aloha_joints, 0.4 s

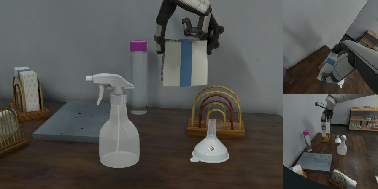R joints -8 27 77 -48 58 61, 803 36 238, 16 14 -98, 67 -74 1, 105, tips 21 3 177, 34 128 178, 9 130 178, -14 58 91, -30 56 83. Torso joints 419. Camera -115 -462 400, 79 55 -27, 57 -82 -1
[-0.143, 0.464, 1.347, -0.840, 1.007, 1.059, 0.77, 0.021, 0.003, 0.177, 0.034, 0.128, 0.178, 0.009, 0.130, 0.178, -0.014, 0.058, 0.091, -0.030, 0.056, 0.083, 0.419]

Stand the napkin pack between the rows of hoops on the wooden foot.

[-0.078, 0.595, 1.112, -0.929, 1.206, 1.135, 0.75, 0.021, 0.005, 0.177, 0.033, 0.127, 0.178, 0.009, 0.129, 0.178, -0.014, 0.058, 0.091, -0.030, 0.056, 0.083, 0.419]
